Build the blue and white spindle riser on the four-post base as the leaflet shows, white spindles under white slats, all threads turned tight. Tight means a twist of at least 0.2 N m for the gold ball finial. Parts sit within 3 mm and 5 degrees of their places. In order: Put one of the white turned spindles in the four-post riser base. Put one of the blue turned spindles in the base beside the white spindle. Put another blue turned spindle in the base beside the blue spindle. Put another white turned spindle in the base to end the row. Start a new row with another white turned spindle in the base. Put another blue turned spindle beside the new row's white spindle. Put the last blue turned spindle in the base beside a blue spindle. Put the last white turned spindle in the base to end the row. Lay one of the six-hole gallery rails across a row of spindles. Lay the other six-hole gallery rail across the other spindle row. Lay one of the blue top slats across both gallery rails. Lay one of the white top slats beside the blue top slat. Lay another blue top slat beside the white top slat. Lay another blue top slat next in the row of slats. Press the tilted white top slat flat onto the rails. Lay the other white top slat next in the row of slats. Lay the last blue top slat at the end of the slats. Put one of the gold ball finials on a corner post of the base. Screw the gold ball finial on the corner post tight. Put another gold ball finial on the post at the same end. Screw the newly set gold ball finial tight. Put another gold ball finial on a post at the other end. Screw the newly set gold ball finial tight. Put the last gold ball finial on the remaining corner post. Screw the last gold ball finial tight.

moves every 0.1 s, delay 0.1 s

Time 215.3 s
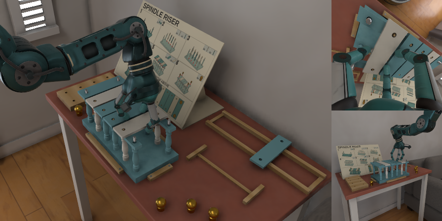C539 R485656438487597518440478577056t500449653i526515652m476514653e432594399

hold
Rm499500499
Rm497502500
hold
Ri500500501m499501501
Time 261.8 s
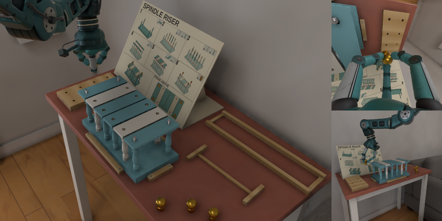C539 R447650496487593534466463587022t500483652i518510652m482510652e433580429

R513495498500460499500
R513495495500460499500
R512495494500461500500
R512495494500461500500
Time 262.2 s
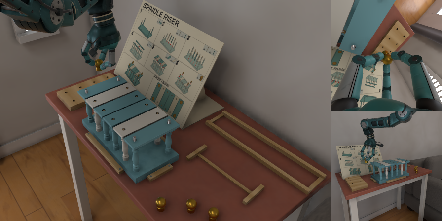C539 R452648495472593523427464559022t500483652i518510652m482510652e436578430

R512495494500461499500
R513495494500461499500
R512495494500460500500
R512495493500460500500
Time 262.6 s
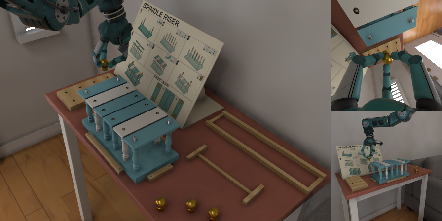C539 R457646492465594503407465509022t500483652i518510652m482510652e439577430

R512495493501460500500
R511496494501461500500
R511498494501463499500
R510500494501465499500
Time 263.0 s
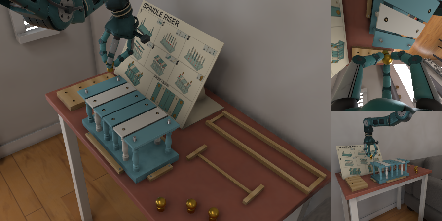C539 R462644488469593483418464455022t500483652i518510652m482510652e441576429

R508503495500471500500
R506506496500479500500
R504507498500488500500
R502507498500494500500
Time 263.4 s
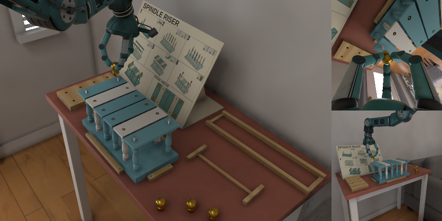C539 R466646486480594472446465423022t500483652i518510652m482510652e442576429

R501504499
R500502499500499500500
hold
hold
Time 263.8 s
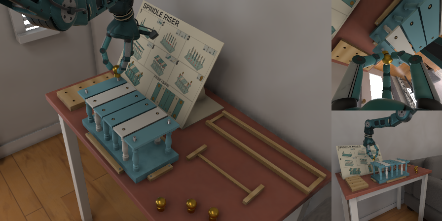C539 R467648486481594471449465421022t500483652i518510652m482510652e443576429

R500501501501500500500
R500502501502500500500
R501503501
R501503500501500500500
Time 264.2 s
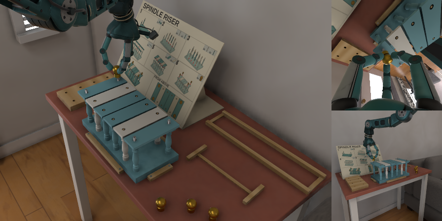C539 R467648486481594472449467421022t500483652i518510652m482510652e443577428

R501504500
R500505500
R500504500
R500503500
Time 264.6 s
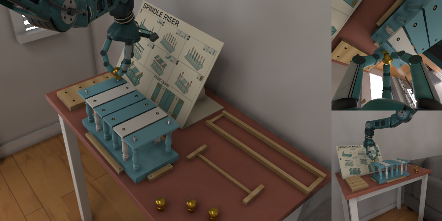C539 R467650486481594473449467421022t500483652i518510652m482510652e443577428

R500502500
hold
hold
R501500499500524499500
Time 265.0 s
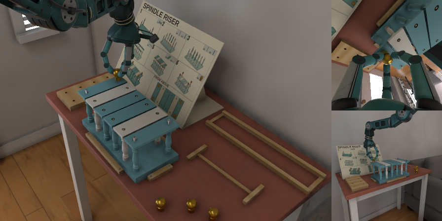C539 R467651486481594473449467421022t500483652i518510652m482510652e443576429

R502500497500547500500
R501501497500556500500
R501501496500557500500
R500500496500557500500
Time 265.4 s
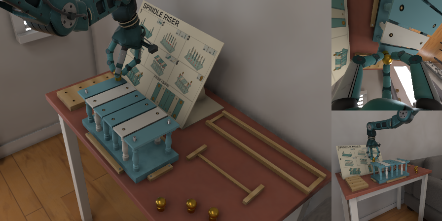C539 R467651485468594494408467477022t500483652i518510652m482510652e443579426

R499500496499558500500
R498501497499557500500
R497501497499557500500
R496500498499557500500
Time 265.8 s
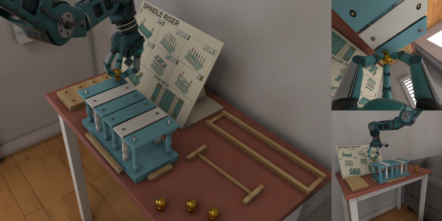C539 R467651484474594521423467554022t500483652i518510652m482510652e441583423

R496500498499556500500
R496501499500556501500
R496501500500557501500
R496500501500557501500
